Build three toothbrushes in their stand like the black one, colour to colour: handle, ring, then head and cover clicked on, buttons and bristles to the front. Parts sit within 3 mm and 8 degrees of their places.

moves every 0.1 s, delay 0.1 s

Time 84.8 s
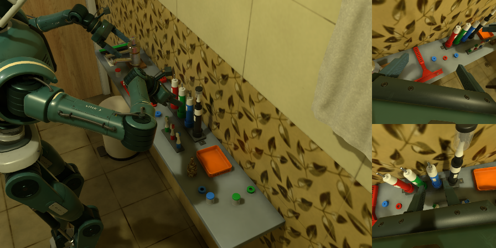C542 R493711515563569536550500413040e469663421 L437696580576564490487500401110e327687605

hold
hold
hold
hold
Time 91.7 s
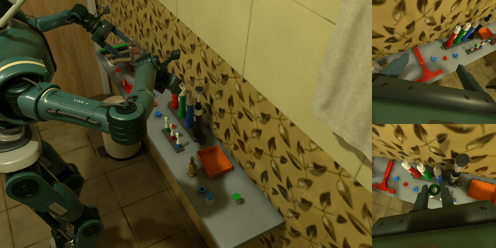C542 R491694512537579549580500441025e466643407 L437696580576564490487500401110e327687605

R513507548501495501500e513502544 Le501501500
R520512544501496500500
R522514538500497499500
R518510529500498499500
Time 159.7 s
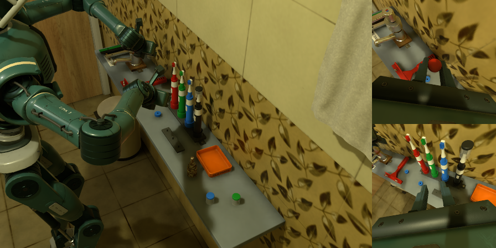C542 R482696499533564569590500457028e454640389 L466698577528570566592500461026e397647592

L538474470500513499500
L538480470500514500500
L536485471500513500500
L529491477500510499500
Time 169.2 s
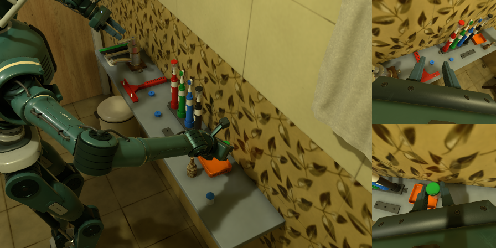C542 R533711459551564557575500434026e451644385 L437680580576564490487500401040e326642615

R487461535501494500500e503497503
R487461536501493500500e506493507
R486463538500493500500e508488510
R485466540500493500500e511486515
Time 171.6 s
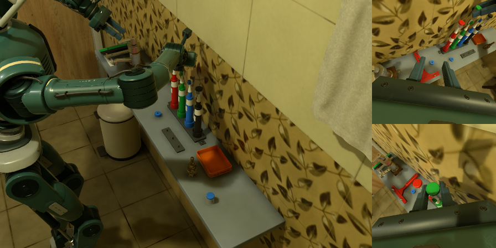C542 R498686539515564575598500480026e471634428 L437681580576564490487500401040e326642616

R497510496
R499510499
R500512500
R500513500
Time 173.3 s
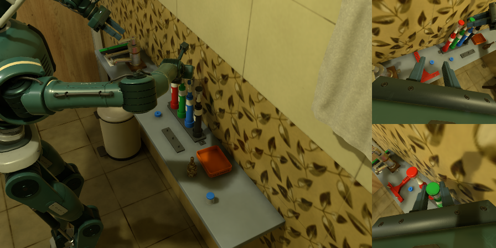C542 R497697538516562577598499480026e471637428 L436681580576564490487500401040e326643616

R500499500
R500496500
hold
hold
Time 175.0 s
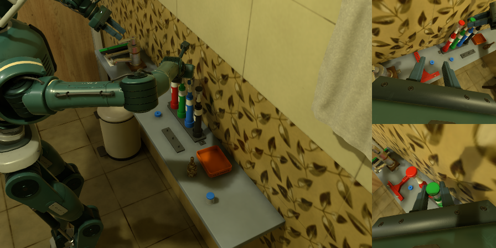C542 R497697538515564575598500480027e471637428 L437681580576564490487500401040e326643616

hold
R500499498
R499494492
R497487485
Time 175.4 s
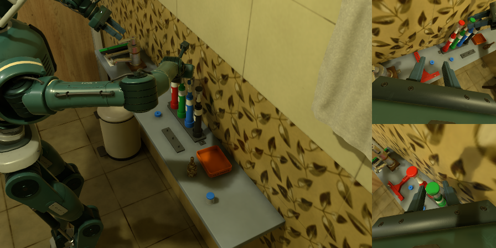C542 R497697538515564575598500480040e471637427 L437681580576564490487500401040e326643616

R495480477
R495474469500500500507
R495476460
R497483454500500500500e482500455
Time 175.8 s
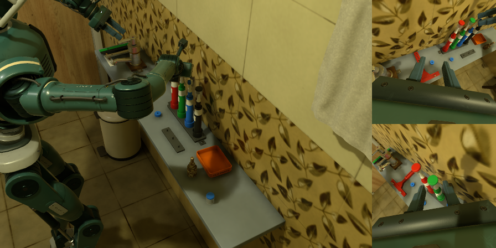C542 R495690530515564575598500480040e468634416 L437681580576564490487500401040e326643616

R502497452500501500500
R507512451500502500500
R510523452500502500500
R511527453500502500500
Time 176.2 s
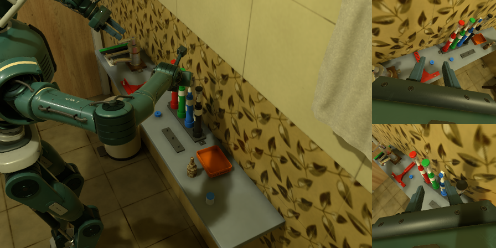C542 R496687508517564575598500478047e460637397 L437681580576564490487500401040e326643615

R512528454500503500500
R513528455499503500500
R513528455499503500500
R512528454
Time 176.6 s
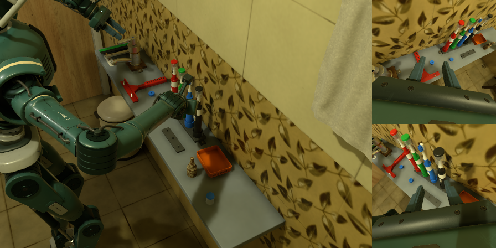C542 R501699488519564574597500475047e451645385 L437681580576564490487500401040e326643616

R512528454500502500500
R512528454500503500500
R512528454499503500500
R512528454499502499500
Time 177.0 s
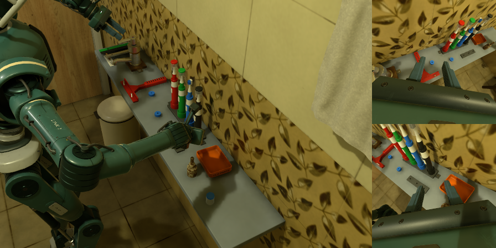C542 R506711468522564574596501471047e443649378 L437681580576564490487500401040e326643616

R512528454500502499500
R512529454500503500500
R512528455499503500500
R512528455499502500500
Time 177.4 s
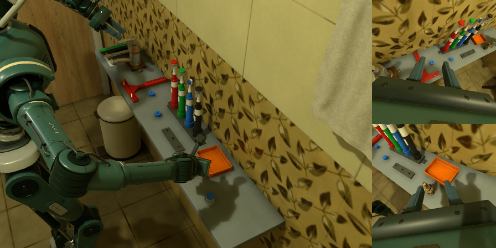C542 R511723448524564573595500468047e440651375 L437681580576564490487500401040e326643616

R511527456499502500500
R510525459499502499500
R508519469500502499500
R506513480e507503506
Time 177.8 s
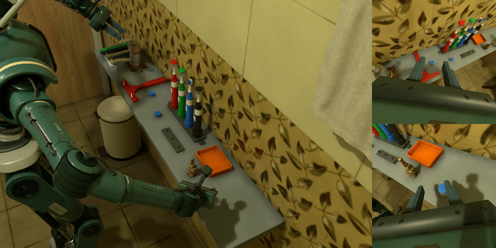C542 R516734429527564572594500465047e442653377 L437681580576564490487500401040e326643616

R503506490e507499505
Re502499502
hold
hold
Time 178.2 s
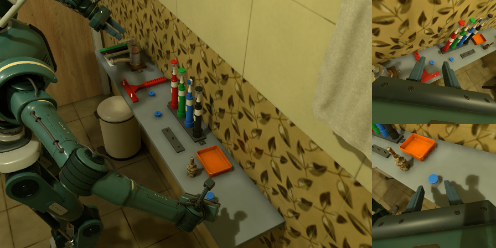C542 R517737424528564572593500464047e444654379 L437681580576564490487500401040e326642616

R502507506
R505513513
R506516517
R506516517
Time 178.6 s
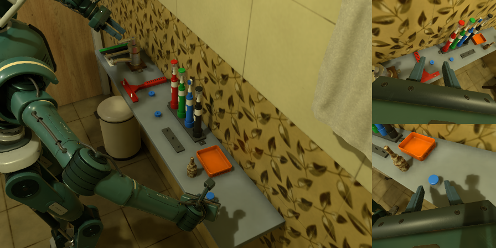C542 R518740426528564572593500464047e446656381 L437681580576564490487500401040e326642616

R506514515 L500500500
R505512513
R503507508
R501502503499500500500
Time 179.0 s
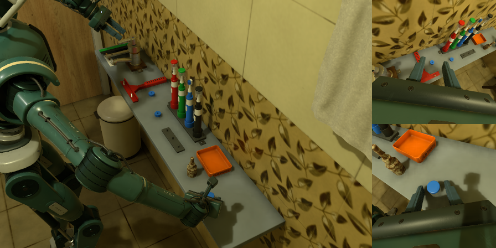C542 R520747433528564572593500464047e451660386 L437681580576564490487500401040e326642616

hold
R500500499500500500460
R500500500500500500460
R500500500500500500460
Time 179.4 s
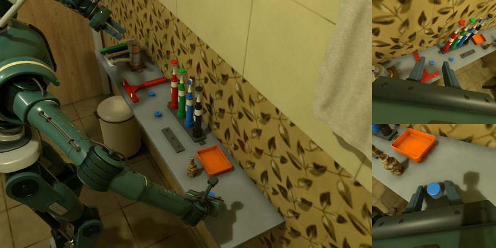C542 R521747433528564571593500464043e451660387 L437681580576564490487500401040e326642616

R500500500500500500466
hold
hold
hold
hold
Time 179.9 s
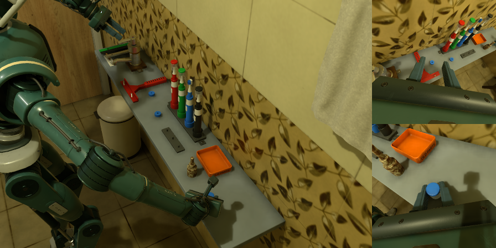C542 R521747434528564571593500464026e451660387 L437681580576564490487500401040e326642616

R500490500
R500480503500501500500
R499471513500502500500
R497467525501502501500
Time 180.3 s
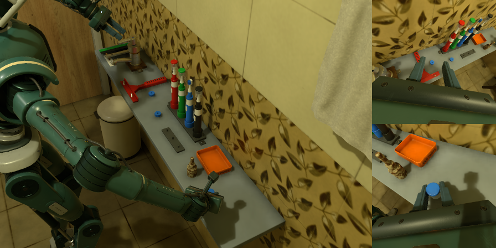C542 R521742435529565571593499463025e450657385 L437681580576564490487500401040e326642616

R496465534501503501500
R496464539500504500500
R496463541500504500500
R496463541501504500500
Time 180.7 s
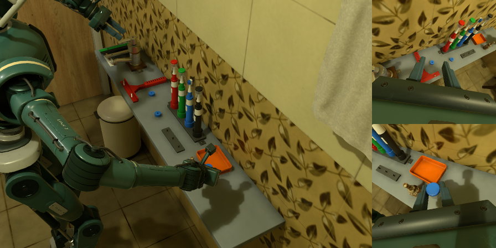C542 R519726449532565569591500458025e446651380 L437681580576564490487500401040e326643616

R496463541501504500500e501492501
R495463541501504500500e504494503
R495463541501504501500e507493506
R495464541501505501500e511489511
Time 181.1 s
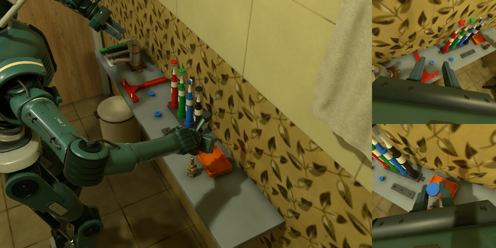C542 R517710467536564568588500453025e446648381 L437681580576564490487500401040e326643616

R495464540500505501500e513487513
R495464540500504500500
R496464540500504500500
R496465541500505501500
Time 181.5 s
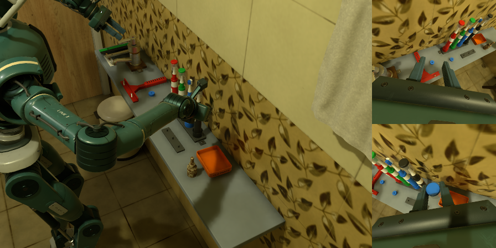C542 R515694484541564565585499447025e452642386 L437681580576564490487500401040e326643616

R496464541500505501500
R495466541500505500500
R495475544500505500500e518479536
R495486548500505501500e519482543
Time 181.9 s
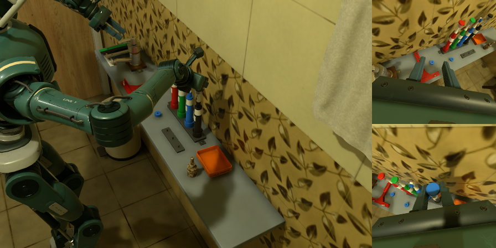C542 R514679502546564561581499441025e459635397 L437681580576564490488500401040e326643616

R495503547500505501500e518491544
R495518542500505500500e516500542
R496521530501504500500
R498517518
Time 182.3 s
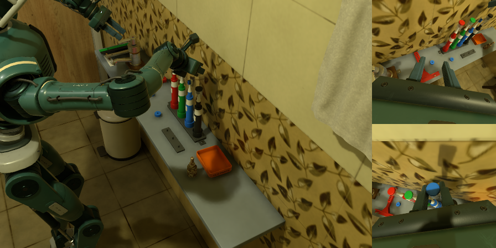C542 R511682522550565558576499435025e467630416 L437681580576564490488500401040e326643616

R499509507500501500500
hold
hold
R500500500
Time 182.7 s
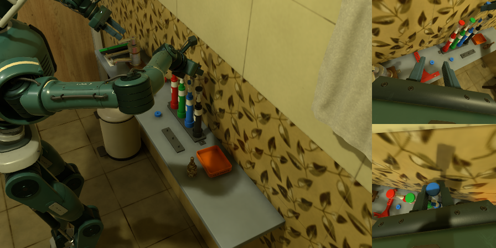C542 R511685525551564557575500434025e469632421 L437681580576564490487500401040e326643616

hold
hold
hold
R500501500
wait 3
R493502498
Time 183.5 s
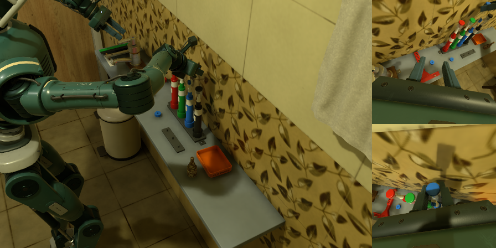C542 R511685525551564557575500434025e469632421 L437681580576564490487500401040e326643616

R486505496
R487507496
R493508498
R497509499
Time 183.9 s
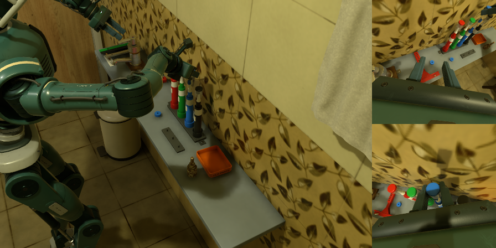C542 R507687524551564557575500434025e469634419 L437681580576564490487500401040e326643616

R499510500
R500511500
R500513500
R500514500e501503501
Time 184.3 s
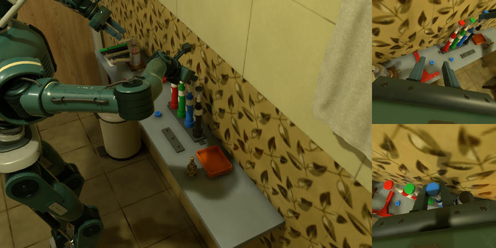C542 R506691523551564557575500434025e469636419 L437681580576564490487500401040e326643616

R500514500
R500513500
R500514499
R500518498499500501500
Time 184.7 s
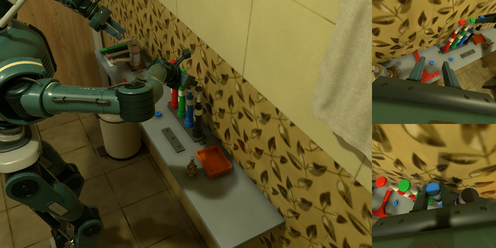C542 R506696524551563558575500434025e470638420 L437681580576564490487500401040e326643616

R500522498
R500522498
hold
hold
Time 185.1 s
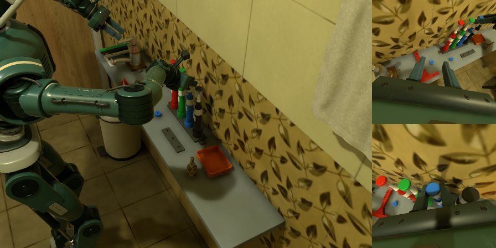C542 R506696524552562559575499434025e470640420 L436680580576564490487500401040e326643616

R501513499
R501504499
R501500500
R500497500
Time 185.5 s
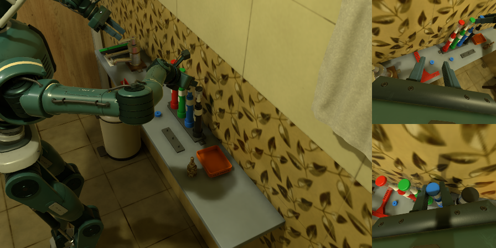C542 R506697523551563558575500434025e470639420 L437681580576564490487500401040e326643616

R500496500
hold
hold
hold
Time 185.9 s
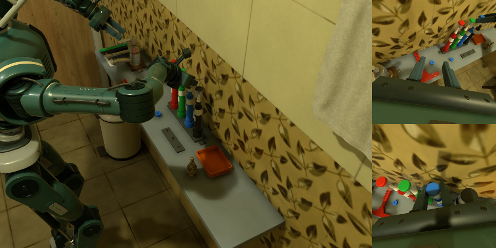C542 R506696523551565557575500434025e470638420 L437681580576564490487500401040e326643616

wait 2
R499502500
R499505500
Re500498500
R500501500500500500514
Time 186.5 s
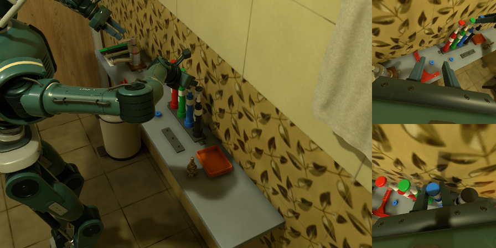C542 R506697523551564557575500434025e470639420 L437681580576564490487500401040e326643616

hold
hold
hold
R499499499
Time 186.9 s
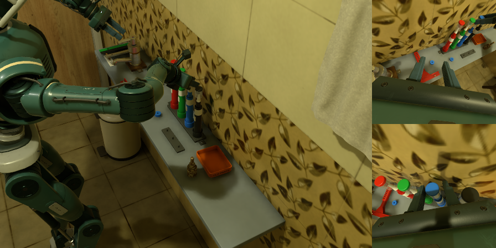C542 R506697523551564557575500434039e470638420 L437681580576564490487500401040e326643616

R495494494
R490487488
R483480481
R476477476
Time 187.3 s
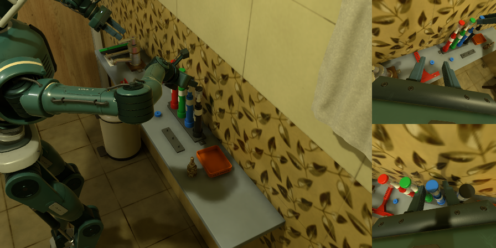C542 R504694521551564557575500434039e469637417 L437681580576564490487500401040e326643616

R468481472e486493467
R462487469e484497466
R460490468e482501466
R461492470e482504469
